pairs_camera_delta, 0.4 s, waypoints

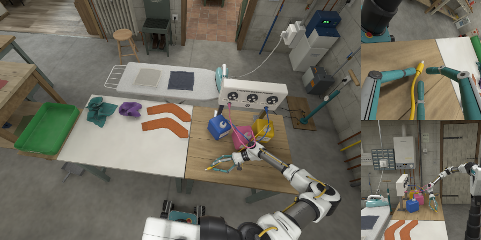R 220 306 1130, -80 40 44, -40 -91 10, 26, tips 0 -19 200, 17 9 200, -17 10 199. Base. Camera 1151, -1 -53 -85

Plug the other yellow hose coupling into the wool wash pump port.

position x=-9 y=+12 z=+17 rotation rx=+0.0 ry=-0.1 rz=-0.4 grip=+1 index index_x=+0 index_y=+0 index_z=+0 middle middle_x=+0 middle_y=+0 middle_z=+0 | base forward=+0 left=+0 turn_left=+0.0
